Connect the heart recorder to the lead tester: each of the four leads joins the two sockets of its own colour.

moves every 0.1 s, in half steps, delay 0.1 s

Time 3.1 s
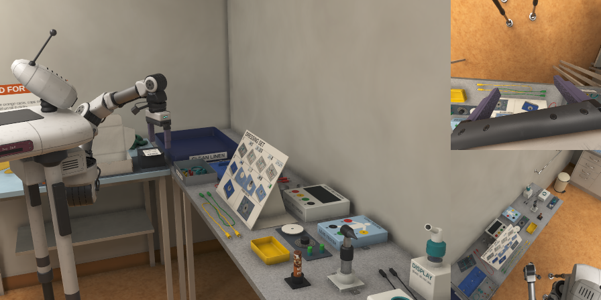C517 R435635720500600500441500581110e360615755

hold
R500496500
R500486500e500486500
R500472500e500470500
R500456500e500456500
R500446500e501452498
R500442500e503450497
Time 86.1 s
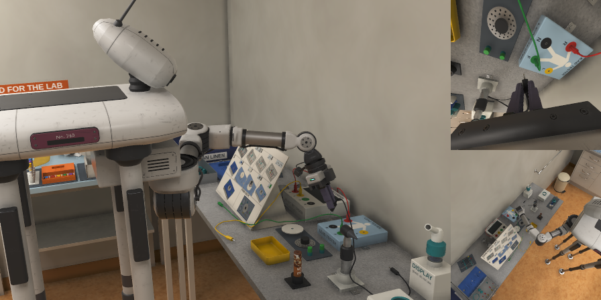C517 R585671647539589477552500586011e473614662

R506518536487472476500
R510520540489470475500
R513520543492470475500
R515522544492470475500
R515526541492472475500
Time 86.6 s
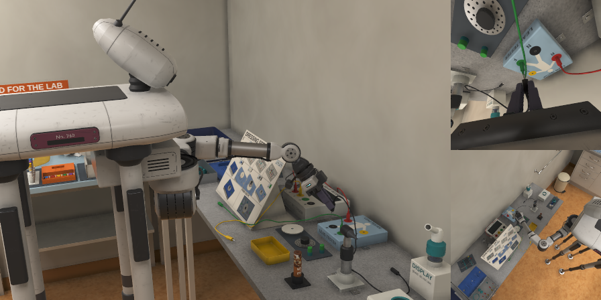C517 R587676658564575483526500596011e460625664

R511536536495476478500
R509546529497480482500
R506544518499488489500
R502534507
R499520502
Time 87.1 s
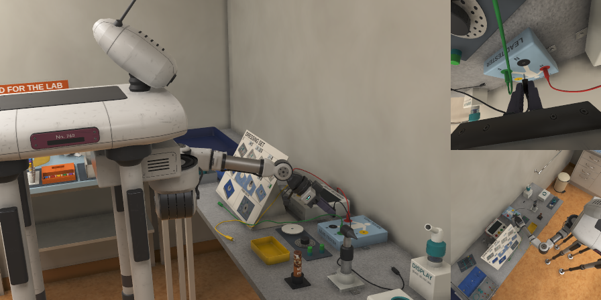C517 R589685664575565490512500599011e456632664

hold
hold
R500500500500498500500
Re500504500
hold
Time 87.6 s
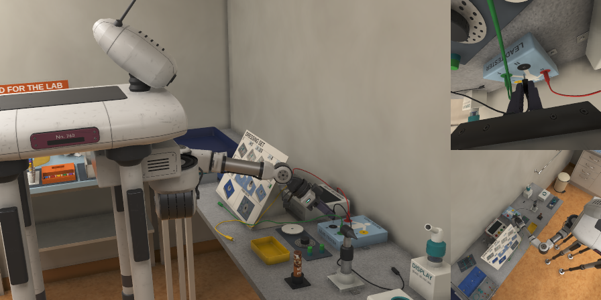C517 R589686664575565491512500599011e456632664

hold
hold
hold
R500506503
R500512506
R502516504
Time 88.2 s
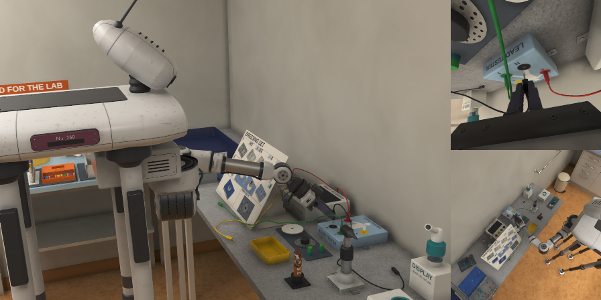C517 R589687664575566491512500599011e456633664

R502516501
R500516500
R498516499
R498518499
R500520500
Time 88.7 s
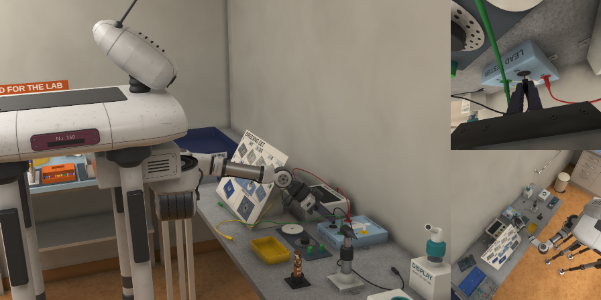C517 R589691665575565491512500599011e456636664

R501526498500502503500
R498526499500502506500
R498530499502500507500
R498532499501500508500
R498526499
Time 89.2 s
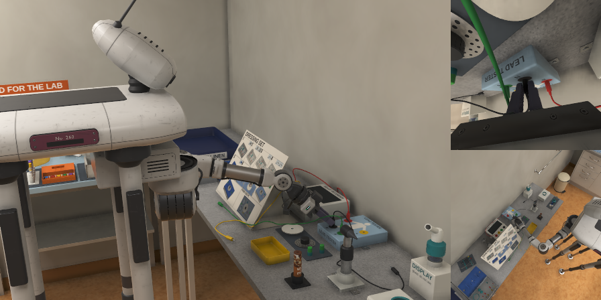C517 R589694665575566492512499599011e457637664

hold
R498518499499500504500
R498510499
R500502497499500502500
R501496498
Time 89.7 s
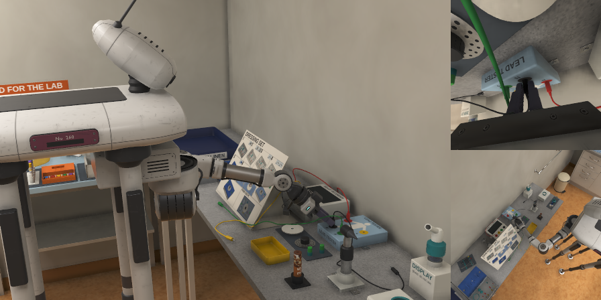C517 R589694665575566491512499599011e457637664

R501494498
hold
hold
R498494499500500497511
hold
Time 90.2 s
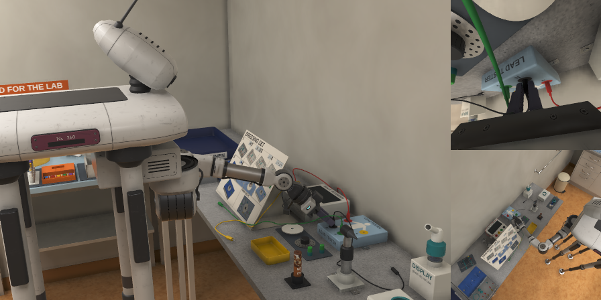C517 R589694665574567491512500599011e457636664

hold
hold
hold
hold
R497498500
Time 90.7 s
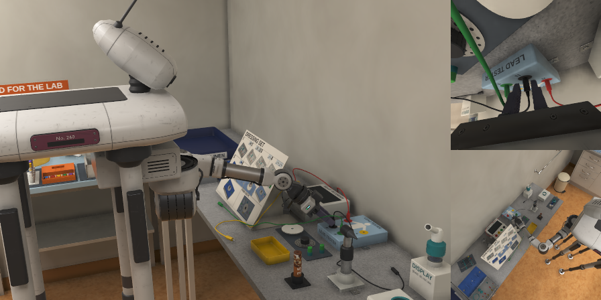C517 R589693665575566491512500599022e457636664

R489488501
R476470498500504503500
R460448492501512508500
R451436474506528521500
R448432450510546535500
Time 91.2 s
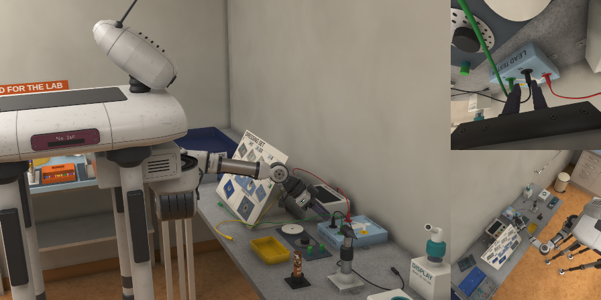C517 R583686664572569488517500599022e453633664

R449434436515560544509
R448436435519566545500
R445440451523568541500
R441444471524572534500
R436452495523576525500e522466495
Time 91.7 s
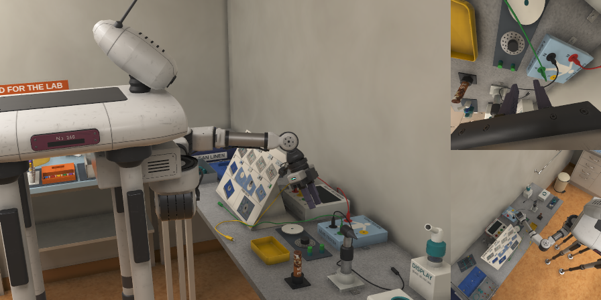C517 R570670650533591474563499577031e459616663

R433458514521578518500
R431464528521580512500
R431468538521580510500
R430470545519580506500
R429472553516580503500
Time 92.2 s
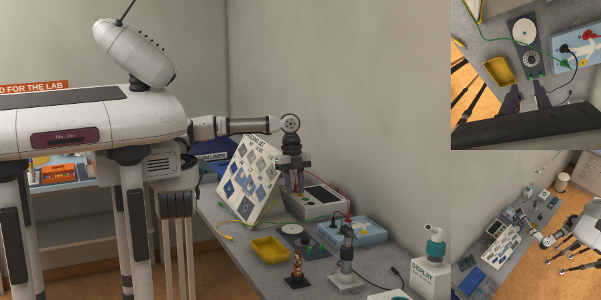C517 R551660656503598481599499514031e459608661

R431474557516580500500
R431476560514580499500
R434480557514580496500
R435486555514580493500
R438492552515580489500
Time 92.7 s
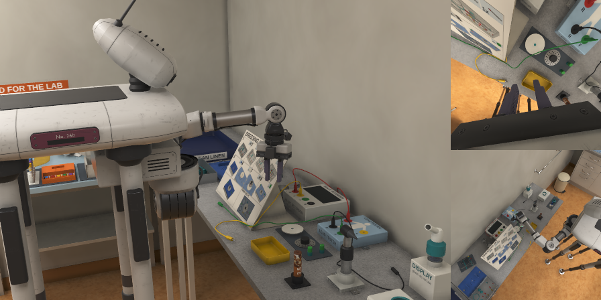C517 R534654670497600495585500447031e447608660

R441498547514580486500
R444506541514580483500
R445516534512578479500e415560483
R448526527511578475500
R452534520508576472500
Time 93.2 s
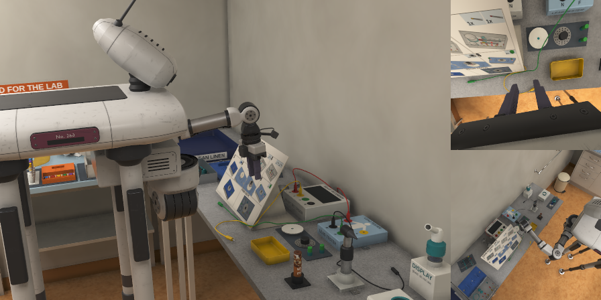C517 R521656680511599504539499408031e431615657

R456544512505576470500
R456552505502574467500
R459562496497574463500
R459568489491572461500
R459574483486572464500
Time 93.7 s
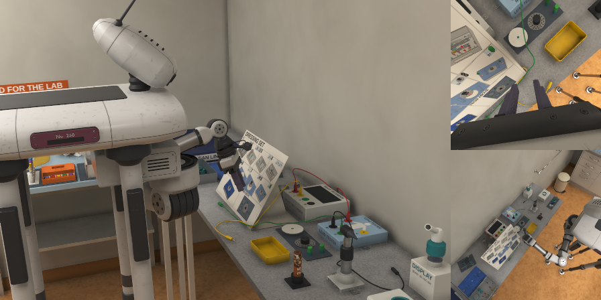C517 R510668681538592490476500403031e413639648

R457576479482572466500
R456576478477572468500
R452574480473572470500e522554495
R454572477472568474500e521514510
R461570475476558479500e519488518
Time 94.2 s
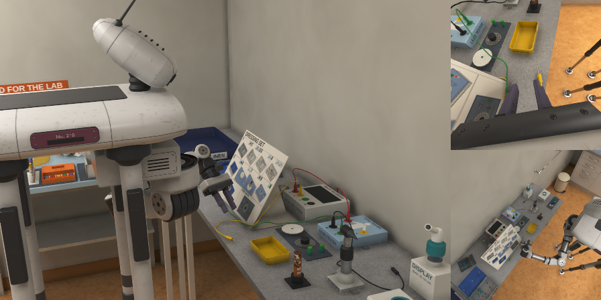C517 R498689676542571444421500439031e413662642

R475558476483540489500e513482516
R491542479491520495500e505486510
R502524486e499490504
R502510494
R501502498
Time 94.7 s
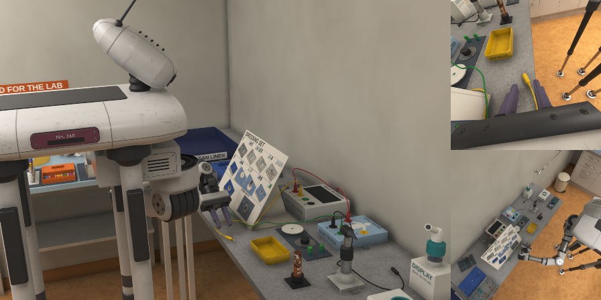C517 R495698672535564431411500455031e414659644

hold
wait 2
R504508493
R509516484
R515528473
R519532469
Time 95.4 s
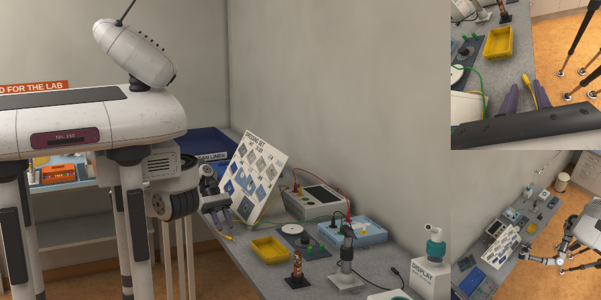C517 R496700670535564432411500455031e414660644

R515530470
R511520478
R505510488
hold
hold
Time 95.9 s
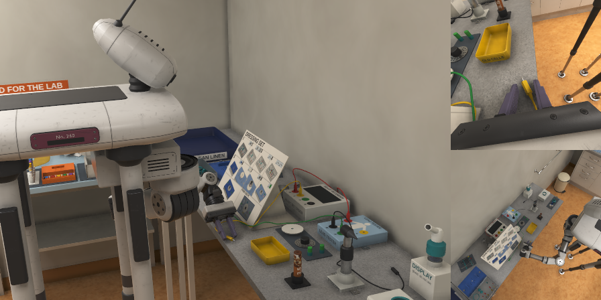C517 R499706664535564432411500455031e413664642

R500500500500500500469
hold
hold
hold
hold
hold
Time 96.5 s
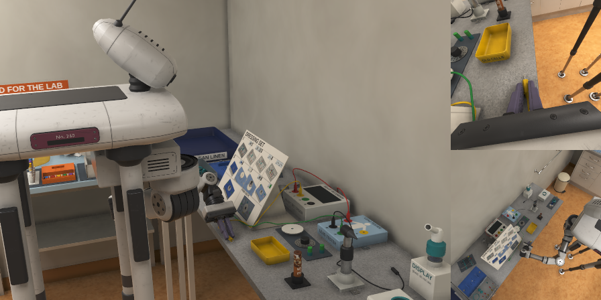C517 R499706664535564432411500455012e413664642

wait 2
R500488500
R503472500
R511446493506500502500
R524430484512502505500
R546428471521504510500
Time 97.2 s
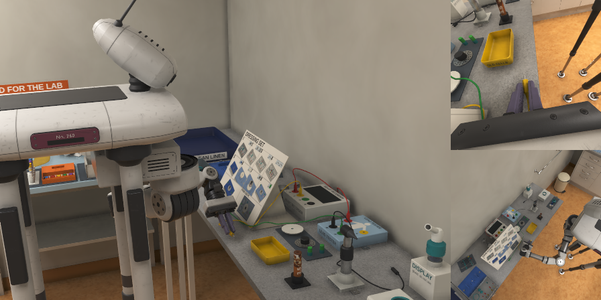C517 R500698663534566433411500455011e413661642

R566438459530504515500
R578446451534504516500
R581448451537504515500
R583450455537506515500
R587454459537506515500
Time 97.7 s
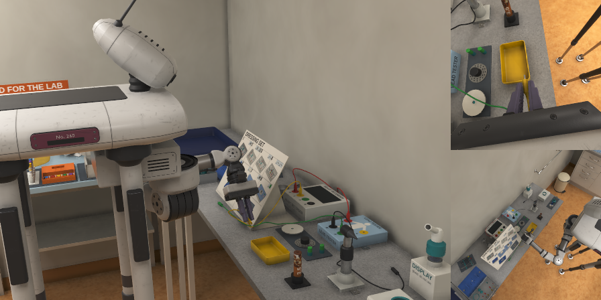C517 R518684653522585453409500458011e418647650

R592458463535506514500
R594462467535506514500
R597466472537508515500
R600470475538508514500
R603474477538508514500
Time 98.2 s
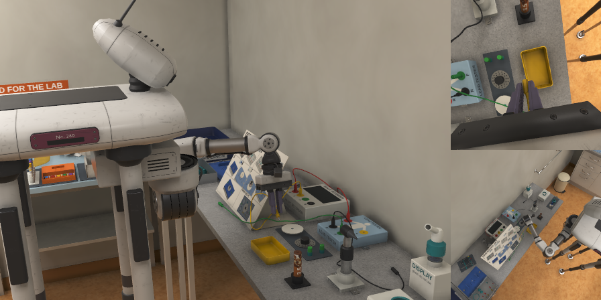C517 R541674644507598481407500464011e443627662

R603476480538508511500
R607478486538508511500
R608480490538508511500
R612484495538510511500
R612488501538510511500
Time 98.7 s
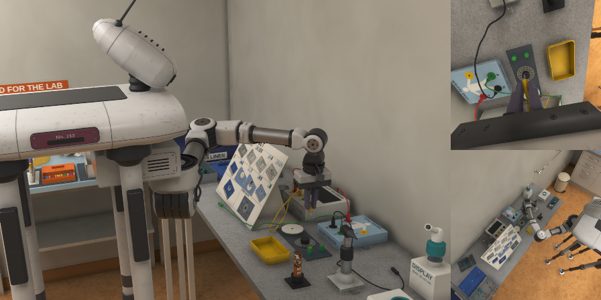C517 R571668640495599516404500471011e487608658

R613494509539510510500
R614500518539510510500
R613508525538510508500
R612516529538510508500
R601534536537510505500
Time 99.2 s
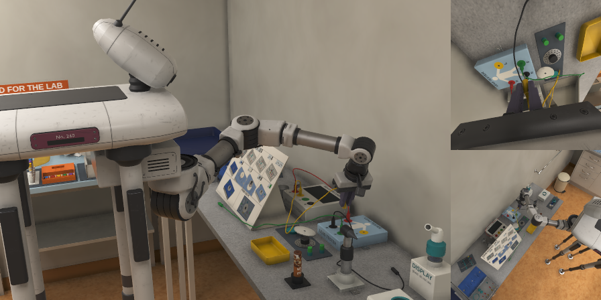C517 R596667643490589544402500478011e513606645

R587554540535510506500
R560574538527508505500
R535582530520506504500
R514570520
R502550510
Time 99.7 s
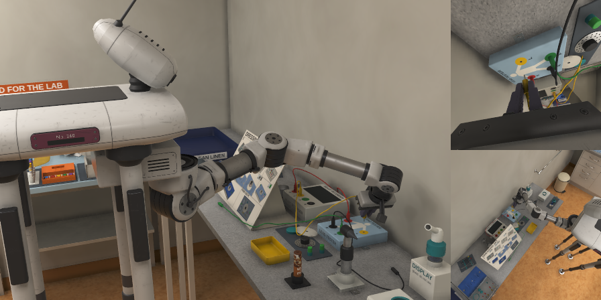C517 R613682651489576564401500484011e532616631

R499524504
R496510502500500500500
R499502502
hold
hold
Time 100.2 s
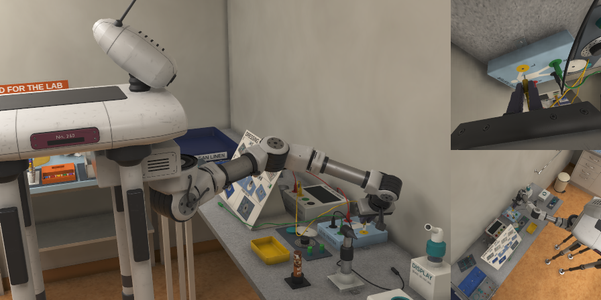C517 R613686651490576565401500484011e533620630

hold
R498510499
R498518499
R500520500
R500516500
R500514500
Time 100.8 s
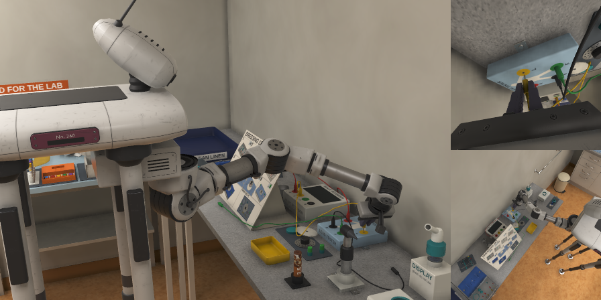C517 R613689651489576565401500484011e534621630

R500514500
R500516500
R500522500
R500526500497500500500
R498528499494500500500
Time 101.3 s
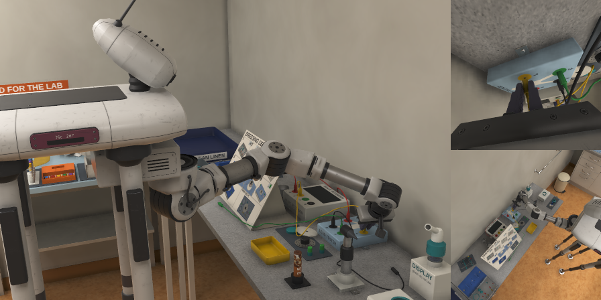C517 R613693651490575565401501484011e534623630

R498532499
R498536499493500502500
R498530499493500502500
hold
R498520499496502502500
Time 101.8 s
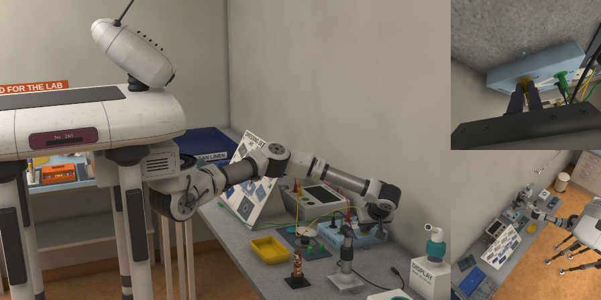C517 R613694651490576564401501484011e534624630

R500510500
R500504500499500502500
R500498500
R500496500
hold
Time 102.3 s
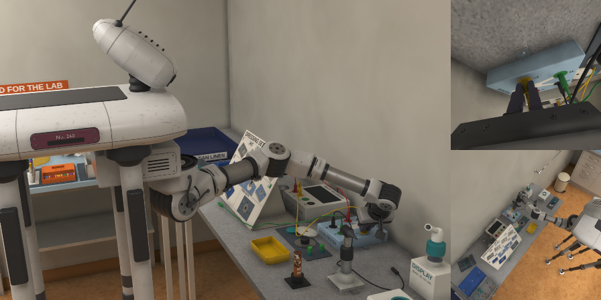C517 R613694651490576564401500484011e534624630

R500496500502500501500
hold
hold
R500496500500500500511
hold
hold
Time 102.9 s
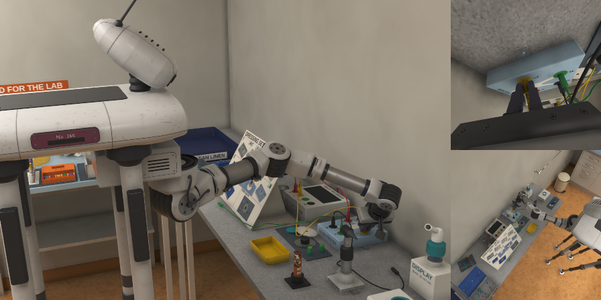C517 R613694651490576564401500484011e534624630

hold
R498498499
hold
R500496497
R501486490
R500466482498498499500
